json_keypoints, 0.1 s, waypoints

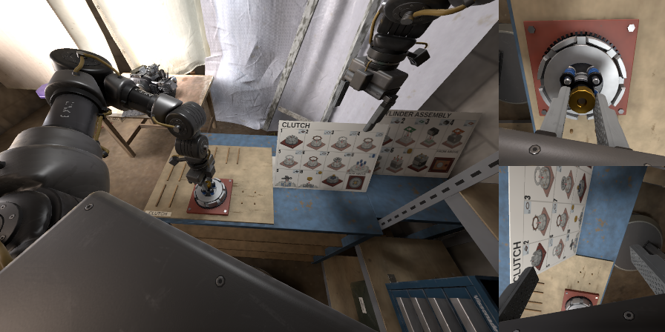R 590 -66 402, 0 0 -100, -71 -70 0, 110. L 368 323 118, 0 0 -100, 99 11 0, 29. Base. Head 24 52. Camera 119 31 671, 56 25 -79, 41 -91 0
{"right": {"points": [590.4, -65.8, 522.3, 636.5, -20.0, 402.3, 544.2, -111.5, 402.3]}, "left": {"points": [367.7, 323.1, 237.7, 392.0, 325.3, 117.6, 343.3, 319.9, 117.7]}, "base": [0.0, 0.0, 0.000], "head": [0.418, 0.907]}

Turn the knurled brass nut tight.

{"right": {"points": [590.7, -67.1, 522.5, 636.4, -20.5, 402.7, 545.0, -112.8, 402.3]}, "left": {"points": [368.1, 323.0, 237.5, 376.5, 317.1, 117.6, 360.0, 328.4, 117.5]}, "base": [0.3, 0.0, 0.001], "head": [0.414, 0.908]}
